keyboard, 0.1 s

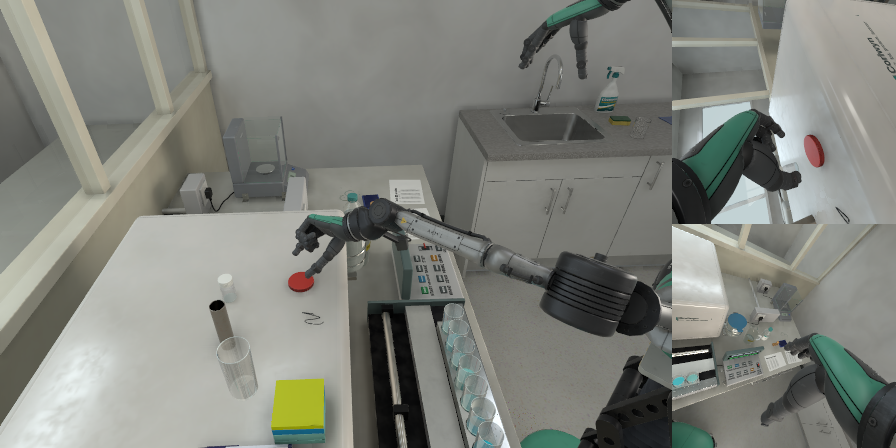R 429 263 872, 0 100 0, -71 0 70, 96, tips 15 -12 123, 21 106 124, 4 106 125, -13 107 122, -28 104 102. L -90 579 664, -70 64 -31, 40 0 -91, 40, tips 15 -9 124, 15 -84 125, 6 -44 74, -10 -40 66, -21 -39 59. Camera 1930, -2 59 81, 100 4 0

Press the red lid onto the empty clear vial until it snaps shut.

L> a1 f12 q1 z3
